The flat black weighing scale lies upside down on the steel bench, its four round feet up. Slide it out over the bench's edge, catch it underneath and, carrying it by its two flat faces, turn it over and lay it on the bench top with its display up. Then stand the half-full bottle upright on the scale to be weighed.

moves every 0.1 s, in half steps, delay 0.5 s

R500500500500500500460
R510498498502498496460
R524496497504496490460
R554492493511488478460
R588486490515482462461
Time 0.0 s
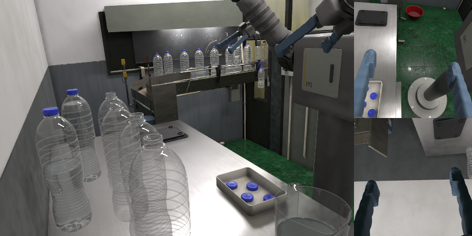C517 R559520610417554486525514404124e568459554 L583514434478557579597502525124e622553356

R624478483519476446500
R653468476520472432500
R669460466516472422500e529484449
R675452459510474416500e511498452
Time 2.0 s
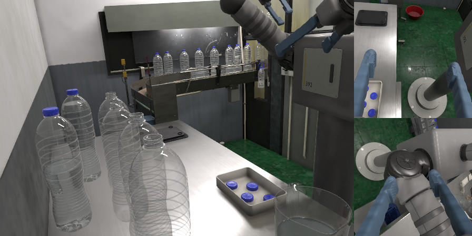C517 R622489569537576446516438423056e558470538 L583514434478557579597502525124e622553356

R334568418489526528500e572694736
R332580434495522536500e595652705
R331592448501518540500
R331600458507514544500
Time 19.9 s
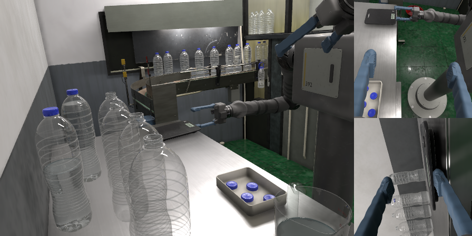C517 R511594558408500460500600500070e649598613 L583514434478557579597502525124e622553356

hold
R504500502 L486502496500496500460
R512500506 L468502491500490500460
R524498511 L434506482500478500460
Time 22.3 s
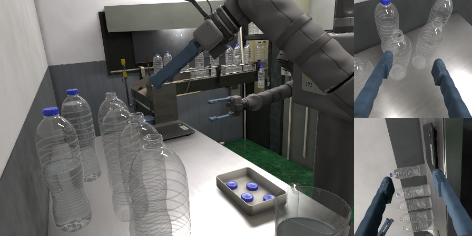C517 R534589568408500460500600500070e670573623 L488523406422560519523500597071e596540369

hold
hold
hold
hold
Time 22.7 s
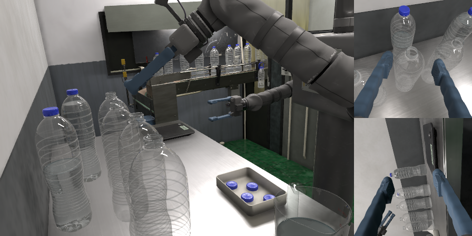C517 R534589568408500460500600500070e670573623 L476524402420559507508500600071e591533373

R500502500
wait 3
L494504502
L484512502e496494504
L466524505e490492510
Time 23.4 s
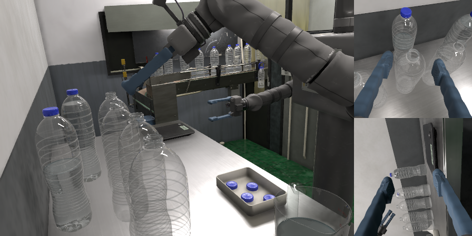C517 R534589568408500460500600500070e670573623 L475524402419559506507500600071e591533373

L450534505
L442540508
L440540506
L452534507
L466524505
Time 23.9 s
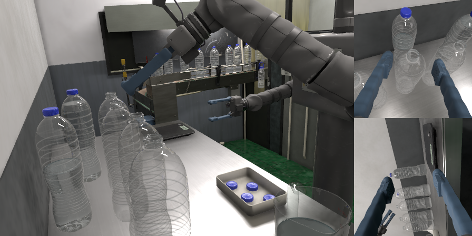C517 R534589568408500460500600500070e670573623 L474524402419559506507500600071e591533373

L482514504
hold
hold
L498500500500500500460
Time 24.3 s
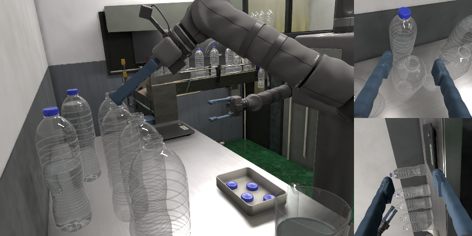C517 R534589568408500460500600500070e670573623 L466530403420559506507500600071e587533377

L498500500500500500460
L498500500500500500460
hold
hold
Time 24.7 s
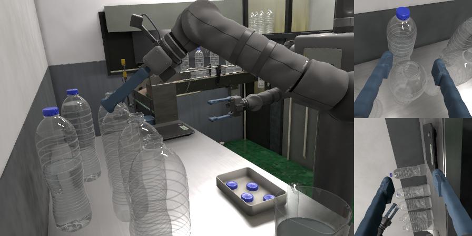C517 R534589568408500460500600500070e670573623 L462533403419559506507500600071e585534380

L500500500500500500464
hold
hold
hold
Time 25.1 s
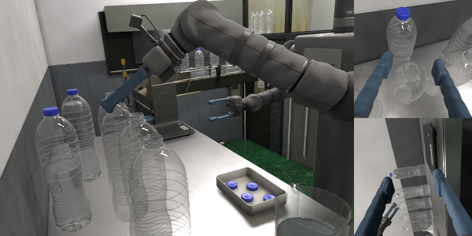C517 R534589568408500460500600500070e670573623 L462533403419559506507500600071e585534380

hold
hold
hold
hold
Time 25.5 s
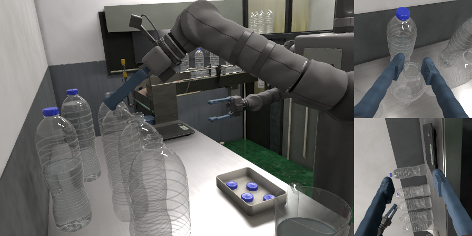C517 R534589568408500460500600500070e670573623 L462533403419559506507500600031e585534380

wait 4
L500500500500500500503
hold
L500500500500500500497
hold
L500500500500500500495
hold
hold
hold
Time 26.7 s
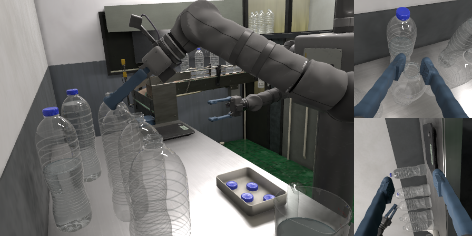C517 R534589568408500460500600500070e670573623 L462533403419559506507500600027e585534380

L500498500
L500494500
L504486500
L508476502
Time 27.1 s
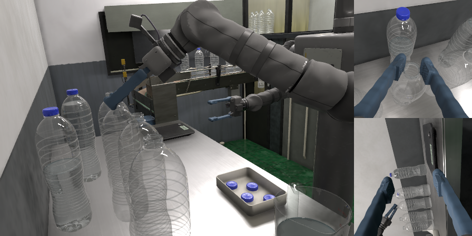C517 R534589568408500460500600500070e670573623 L462533403419559506507500600026e585534380

L524472505
L550472509
L582478512
L608484515
L622490513
L626494505
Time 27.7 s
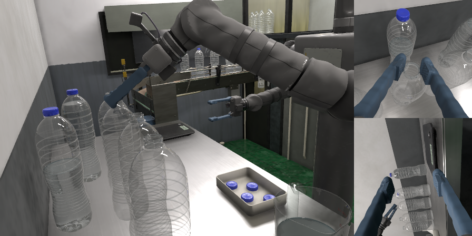C517 R534589568408500460500600500070e670573623 L462531403419559506507500600026e585533380

L620496489
L611498471
L599500449500500498500
L590500428
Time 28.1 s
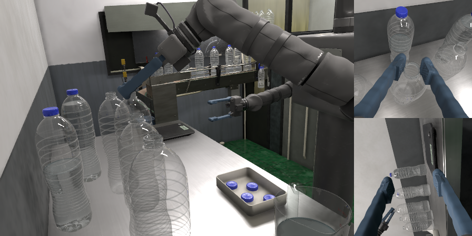C517 R534589568408500460500600500070e670573623 L470527405419559505507500600026e590533374

L580502412e591514450
L573504400
L567504396
L561506400
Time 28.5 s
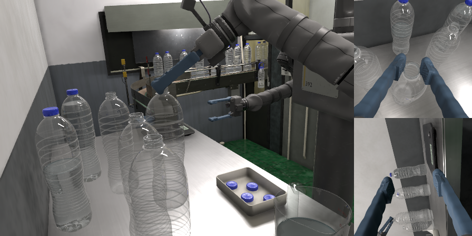C517 R534589568408500460500600500070e670573623 L491526404419558505507500600026e603534363

L550510413
L540518433
L527524453
L517528470
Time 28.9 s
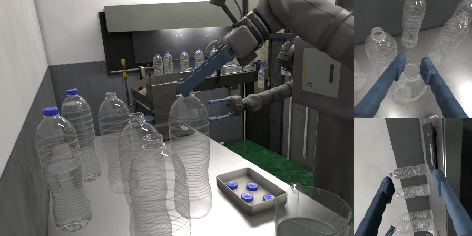C517 R534589568408500460500600500070e670573623 L504526392419558505507500600026e617536355

L508526484
L504522494
L502514498
L500508500
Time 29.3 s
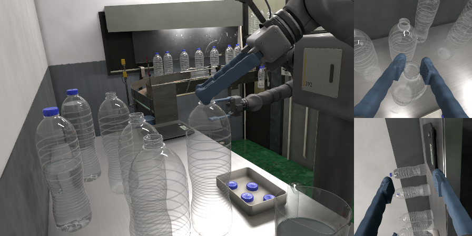C517 R534589568408500460500600500070e670573623 L512528379419559505507500600026e630537350

hold
hold
hold
L500502500500500500540
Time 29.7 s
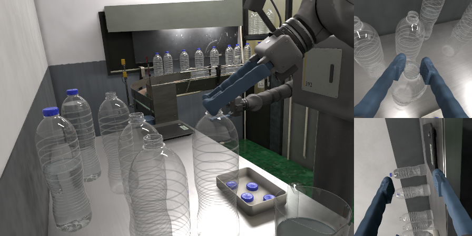C517 R534589568408500460500600500070e670573623 L515532374419559505507500600026e635538349

L500502500500500500540
L500502500500500500540
L500502500500500500540
L500500500500500500537
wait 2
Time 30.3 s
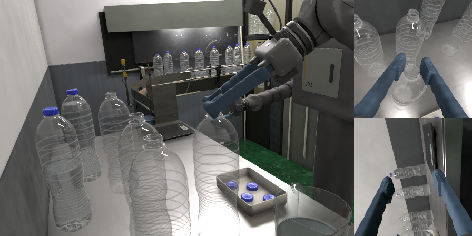C517 R534589568408500460500600500070e670573623 L515533374419559505507500600026e635539349

hold
hold
L500492500
L504480500
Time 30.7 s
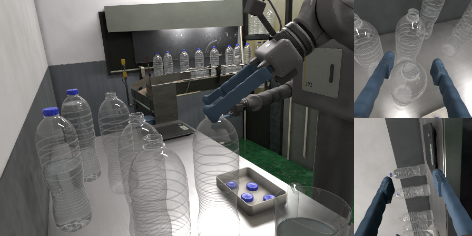C517 R534589568408500460500600500070e670573623 L515533374419559505507500600066e635539349

L506458500
L508438502
L496428510500500502500
L477430523500500504500
L447444541500500508500
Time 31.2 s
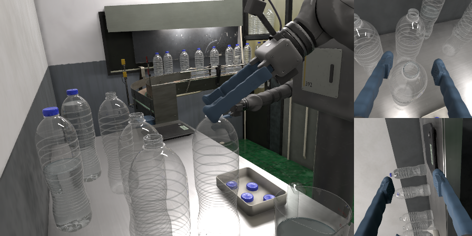C517 R534589568408500460500600500070e670573623 L515533374419559505507500600070e635539349

L418460558500500512500
L392476571502500516500
L376486581502500518500
L366496581501498520500
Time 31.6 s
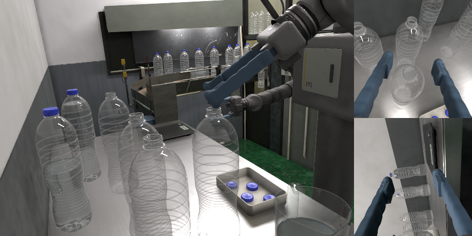C517 R534589568408500460500600500070e670573623 L516525374419559505507500600070e633536349

L362500574499496520500
L360508562499494522500
L361514550499492522500
L359522534499490522500
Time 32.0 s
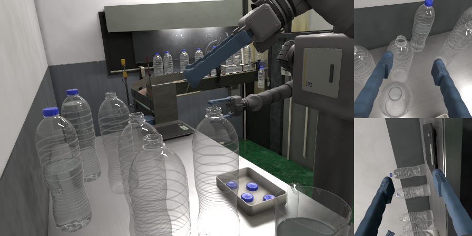C517 R534589568408500460500600500070e670573623 L505517382416554506507500600070e621534353

L359528522499488520500
L360534510499486520500e426518574
L364536502499484520500e432514576
L378532497499484520500e442502569
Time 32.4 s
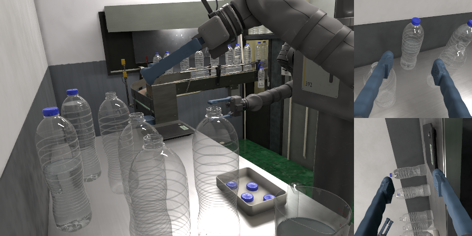C517 R534589568408500460500600500070e670573623 L487517392412547505506500600070e604536363

L396530495500486516500e450498563
L422522496500490514500
L446516495500492510500
L468510497
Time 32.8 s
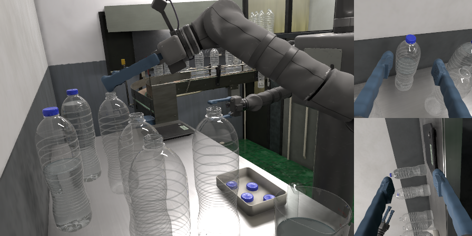C517 R534589568408500460500600500070e670573623 L462521398407537500500500600070e590540375

hold
hold
hold
hold
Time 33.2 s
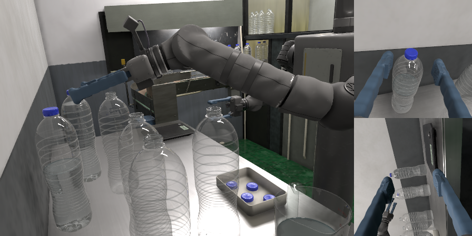C517 R534589568408500460500600500070e670573623 L444525398404529493493500600070e581540385

hold
L492504498
L482508498
L462518497
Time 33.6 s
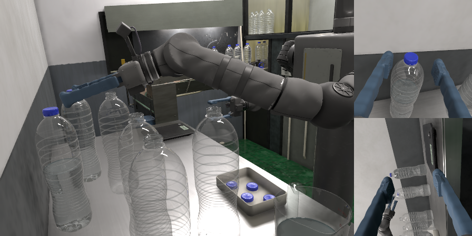C517 R534589568408500460500600500070e670573623 L440526398404526491491500600070e579540388

L446524497e471472545
L434530494
L434528492
L446524493
L462518497
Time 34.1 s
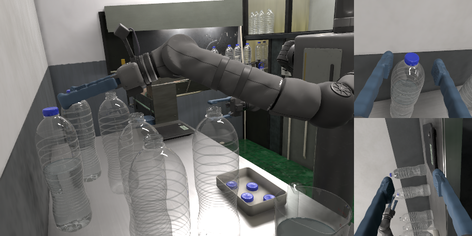C517 R534589568408500460500600500070e670573623 L439527397404526491491500600070e579540389

L478510497
hold
hold
L500500500500500500460
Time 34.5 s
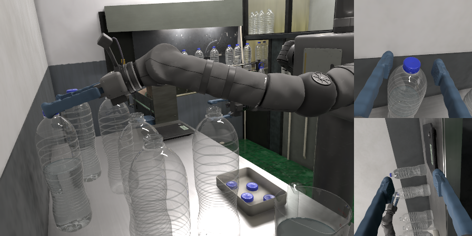C517 R534589568408500460500600500070e670573623 L429532397404526491491500600070e574536398

L500500500500500500460
L500500500500500500460
hold
hold
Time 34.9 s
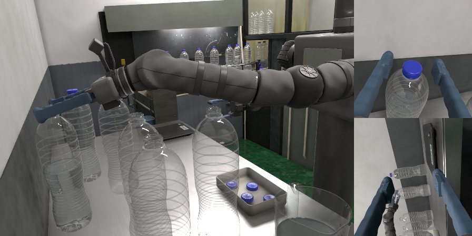C517 R534589568408500460500600500070e670573623 L425533396404526491491500600070e570533405

L500500502500500500460
L500500500500500500469
hold
hold
hold
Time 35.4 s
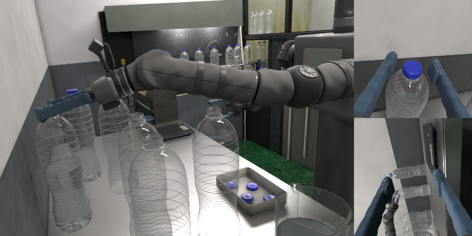C517 R534589568408500460500600500070e670573623 L425533396404526491491500600044e570533405

L502496502
L504490502
L508478502
L516466502500502500500
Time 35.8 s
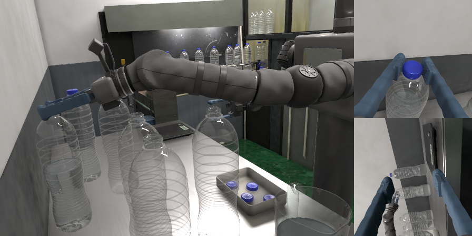C517 R534589568408500460500600500070e670573623 L425533396404526491491500600029e570533405

L532456507500506500500
L552454513500512502500
R502500500 L580462520500520500500
L603474527500528500500
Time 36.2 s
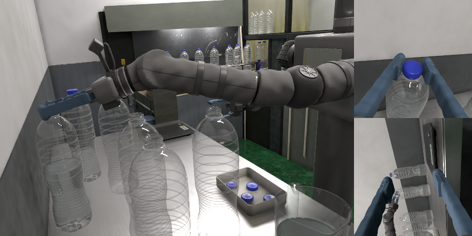C517 R534589568408500460500600500070e670573623 L426533396404526491491500600029e570533405

L627478533500534500500
L639486538500538500500
L647486540500540500500
L647488542500542500500
